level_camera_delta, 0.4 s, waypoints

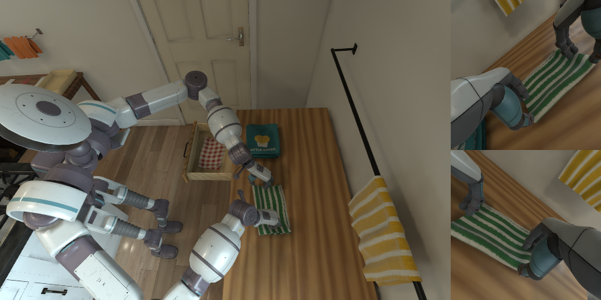R 59 1041 315, -11 99 0, 99 11 4, 40, tips 21 27 153, 30 88 154, 6 88 154. L 54 1041 519, -11 99 2, -97 -11 20, 40, tips 21 -28 153, 30 -88 154, 5 -88 154. Base. Camera 1886, -10 81 58, 99 12 0

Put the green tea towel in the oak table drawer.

R472499501500500503501t500500500i500500500m500500500 L474499502500500502501t500500500i500500500m500500500 B500500500
